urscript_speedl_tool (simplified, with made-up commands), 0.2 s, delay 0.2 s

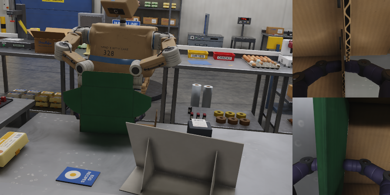R -301 658 1607, 1 100 0, 100 -1 -3, 17, tips 0 -24 129, 0 9 127. L -32 635 1565, -1 93 -37, 100 0 -3, 0, tips 0 9 130, 0 -5 130. Base. Camera 693, 2 30 95, 100 -6 0

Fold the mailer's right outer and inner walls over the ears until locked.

right: speedl(in_tool([0.001, -0.017, 0.008, 0.00, 0.00, 0.00]), a=5)
right: rq_move(255)
right: set_thumb([0.000, 0.006, -0.002])
right: set_index([0.000, -0.014, -0.010])
left: speedl(in_tool([0.000, 0.000, 0.000, 0.00, 0.00, 0.00]), a=5)
left: rq_move(254)
left: set_thumb([0.000, 0.000, 0.000])
left: set_index([0.000, 0.000, 0.000])
set_base([0.000, 0.000, 0.00])
